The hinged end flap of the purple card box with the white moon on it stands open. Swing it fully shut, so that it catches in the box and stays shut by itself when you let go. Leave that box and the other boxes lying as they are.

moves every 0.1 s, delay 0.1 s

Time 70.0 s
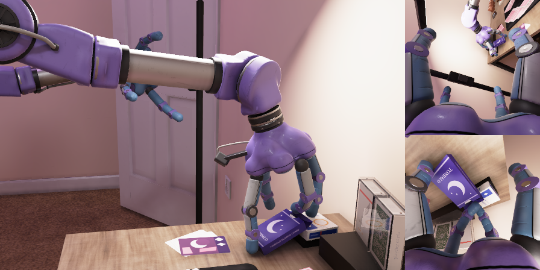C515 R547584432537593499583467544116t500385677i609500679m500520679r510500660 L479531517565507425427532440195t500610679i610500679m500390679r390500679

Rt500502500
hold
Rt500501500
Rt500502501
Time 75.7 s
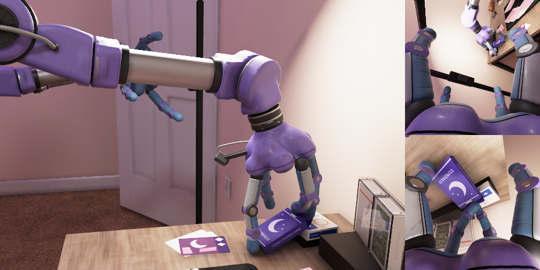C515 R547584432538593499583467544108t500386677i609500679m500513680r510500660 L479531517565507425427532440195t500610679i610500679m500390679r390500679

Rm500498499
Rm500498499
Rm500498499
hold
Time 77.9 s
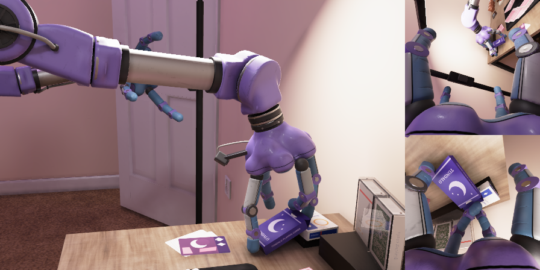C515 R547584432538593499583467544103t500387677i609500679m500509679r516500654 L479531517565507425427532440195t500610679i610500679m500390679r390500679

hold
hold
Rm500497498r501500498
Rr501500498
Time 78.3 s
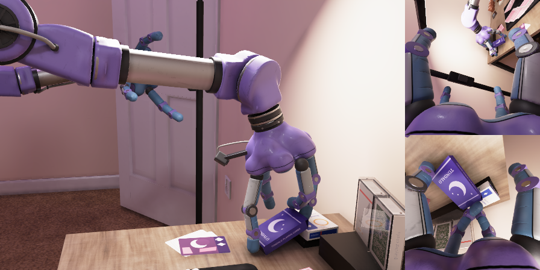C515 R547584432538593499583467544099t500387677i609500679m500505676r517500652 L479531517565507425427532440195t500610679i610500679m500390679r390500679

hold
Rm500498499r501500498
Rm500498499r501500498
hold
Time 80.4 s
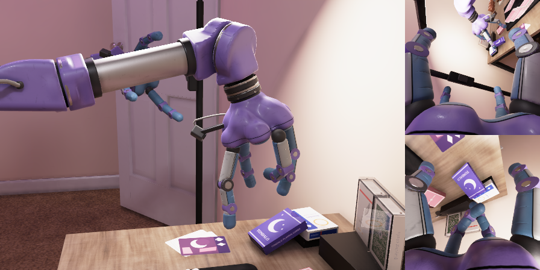C515 R536570428538593499583467544096t500387677i609500679m500502674r521500642 L479531517565507425427532440195t500610679i610500679m500390679r390500679

R484482495t500514501i490500500m500585507r382500536
R474474491t500496499i509500498m500591504r391500530
R467473488t500487500m500569496r416500506
R465478487t500490500i512500499m500537494r461500494
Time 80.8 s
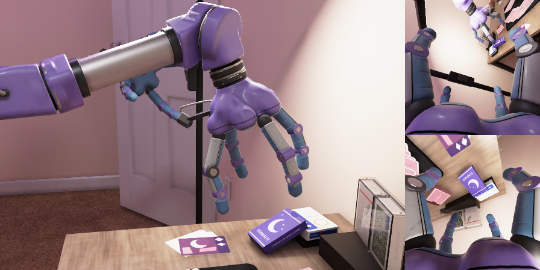C515 R529562426538592499583466545170t500396679i602500679m500586684r416500684 L479531517565507424427532440195t500610679i610500679m500390679r390500679

R469483487t500497500
R480491492
R491497496
Rr499500500
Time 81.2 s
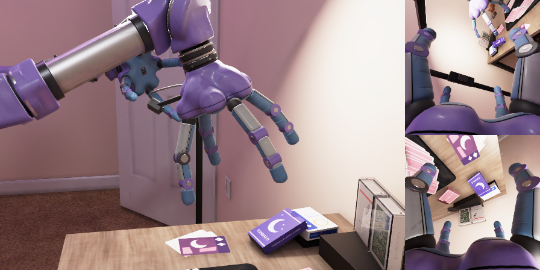C515 R518556422538592499583466545196t500390679i610500679m500609679r391500679 L479531517565507424427532440195t500610679i610500679m500390679r390500679

R500500500
hold
hold
hold
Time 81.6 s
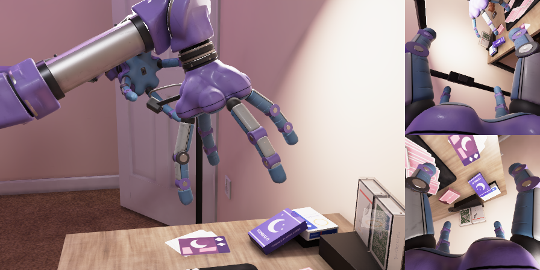C515 R518556421538593499583467544196t500390679i610500679m500610679r390500679 L479531517565507425427532440195t500610679i610500679m500390679r390500679

hold
hold
hold
hold
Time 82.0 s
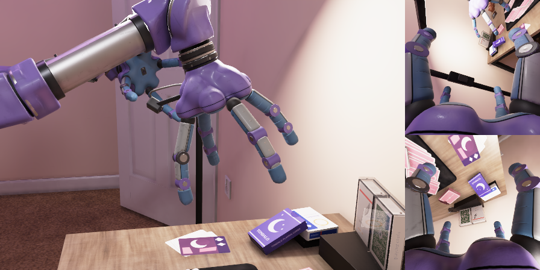C515 R518556421538593499583467544196t500390679i610500679m500610679r390500679 L479531517565507425427532440195t500610679i610500679m500390679r390500679

hold
hold
hold
hold
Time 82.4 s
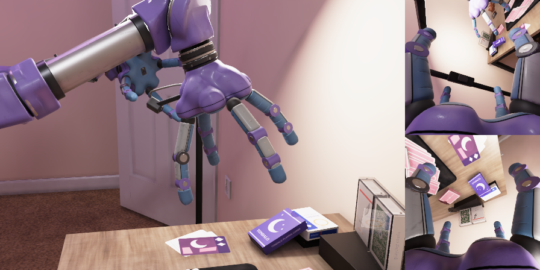C515 R518556421538593499583467544196t500390679i610500679m500610679r390500679 L479531517565507425427532440195t500610679i610500679m500390679r390500679

done
